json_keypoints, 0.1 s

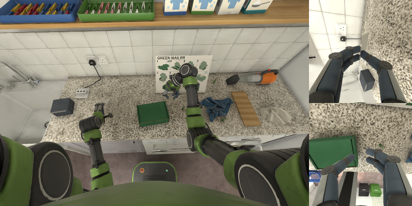R 565 -111 178, 1 0 -100, 19 -98 0, 26, tips 0 -22 146, 12 21 147, -12 21 146. L 498 348 165, 92 18 -35, -34 -6 -94, 0, tips 0 6 145, 12 -6 146, -12 -7 146. Base. Head 0 60. Camera 99 -1 895, 50 0 -87, 0 -100 0
{"right": {"points": [563.8, -111.4, 297.6, 561.2, -89.0, 177.6, 569.7, -133.9, 177.7], "thumb": [0.0, -22.0, 145.6], "index": [11.5, 21.0, 146.5], "middle": [-11.5, 20.6, 146.3]}, "left": {"points": [387.5, 326.8, 206.7, 494.7, 347.6, 155.8, 501.5, 348.7, 174.5], "thumb": [0.0, 6.4, 144.7], "index": [11.5, -6.5, 146.3], "middle": [-11.5, -6.5, 146.3]}, "base": [0.0, 0.0, 0.000], "head": [-0.001, 1.046]}

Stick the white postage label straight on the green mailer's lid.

{"right": {"points": [576.7, -80.5, 296.6, 574.3, -57.9, 176.6, 582.9, -103.4, 176.7], "thumb": [0.0, -22.3, 145.9], "index": [11.5, 21.4, 146.6], "middle": [-11.5, 21.0, 146.4]}, "left": {"points": [385.0, 251.9, 205.4, 492.9, 271.4, 155.5, 499.5, 272.7, 174.3], "thumb": [0.0, -2.4, 140.3], "index": [11.5, 1.3, 142.6], "middle": [-11.5, 0.8, 143.3]}, "base": [0.0, -0.1, -0.001]}
